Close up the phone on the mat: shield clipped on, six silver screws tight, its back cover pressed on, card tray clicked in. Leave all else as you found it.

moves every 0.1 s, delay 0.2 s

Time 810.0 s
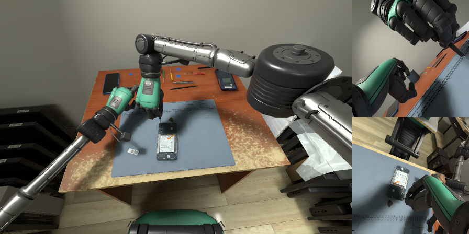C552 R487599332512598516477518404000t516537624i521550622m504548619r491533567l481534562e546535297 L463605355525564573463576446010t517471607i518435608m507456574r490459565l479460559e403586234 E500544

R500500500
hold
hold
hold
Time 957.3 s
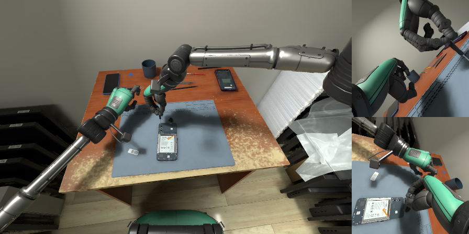C552 R486599332516598484404519521000t516537624i521550622m504548619r491533567l481534562e575530296 L463605356525564573463576446010t517471607i518435608m507456574r490459565l479460559e403586234 E500544

R500500498501447501500
R500500498501448501500
R501500498500448500500
R501500499500448500500e457500500
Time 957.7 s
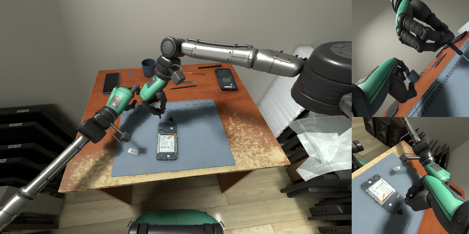C553 R487598331521598497410518460000t516537624i521550622m504548619r491533567l481534562e563535298 L463604355525564573463576446010t517471607i518435608m507456574r490459565l479460559e403586234 E500544

R501500499500447500500
R501499499501449500500
R502500499501456500500
R502500500501466500500
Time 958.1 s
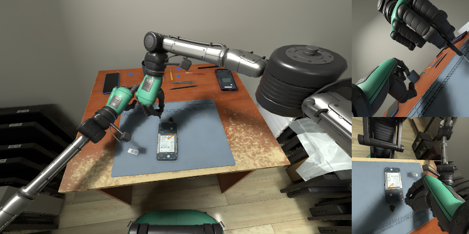C552 R487598332517598511458517411000t516537624i521550622m504548619r491533567l481534562e547536297 L463605355525564573463576446010t517471607i518435608m507456574r490459565l479460559e403586233 E500544

R501501500500482500500
R500501500500496500500
R501501500500504499500e501497500
R501501500500507499500
